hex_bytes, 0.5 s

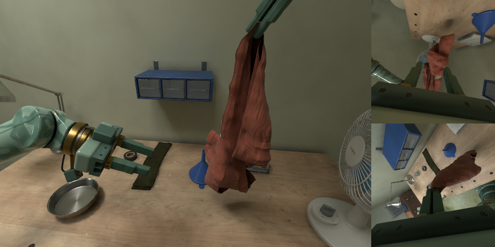R 119 -19 314, -39 82 41, 68 56 -48, 3. L -88 237 284, 91 41 4, -3 -4 100, 50. Base. Head 8 27. Camera 1392, 0 46 89, 100 0 0

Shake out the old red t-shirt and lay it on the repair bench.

83B7E881A7FA7FD497F4273E7D38928457D281F8BD800800800800800
